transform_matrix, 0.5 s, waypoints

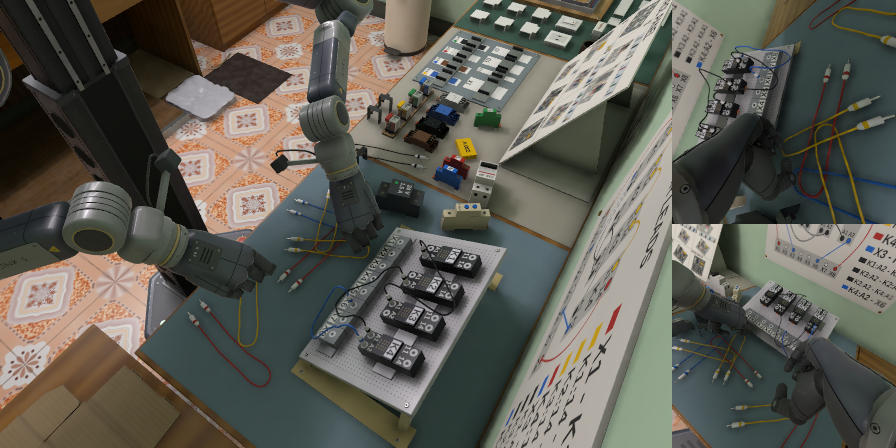R 399 -110 130, -9 34 -93, 97 26 0, 10, tips 18 30 106, 18 65 108, 6 44 74, -10 41 66, -22 39 60. L 470 94 18, 18 17 -97, -70 71 0, 6, tips 18 -32 107, 18 -62 108, 7 -43 74, -10 -40 66, -21 -39 60. Base. Camera 746 -315 734, -37 46 -80, 82 58 -5
right matrix: -0.244 0.966 -0.090 0.399 0.902 0.260 0.344 -0.110 0.356 0.002 -0.934 0.130; gripper: 0.010; thumb: 0.018 0.030 0.106; index: 0.018 0.065 0.108; middle: 0.006 0.044 0.074; ring: -0.010 0.041 0.066; little: -0.022 0.039 0.060
left matrix: -0.692 -0.700 0.176 0.470 -0.678 0.714 0.172 0.094 -0.246 -0.001 -0.969 0.018; gripper: 0.006; thumb: 0.018 -0.032 0.107; index: 0.018 -0.062 0.108; middle: 0.007 -0.043 0.074; ring: -0.010 -0.040 0.066; little: -0.021 -0.039 0.060
base: 0.000 0.000 0.000

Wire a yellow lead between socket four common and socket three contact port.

right matrix: -0.244 0.966 -0.091 0.399 0.902 0.260 0.345 -0.110 0.356 0.002 -0.934 0.130; gripper: 0.009; thumb: 0.018 0.029 0.106; index: 0.018 0.064 0.108; little: -0.021 0.039 0.059
left matrix: -0.692 -0.700 0.178 0.470 -0.679 0.715 0.171 0.093 -0.247 -0.003 -0.969 -0.005; thumb: 0.018 -0.031 0.107; little: -0.021 -0.039 0.059
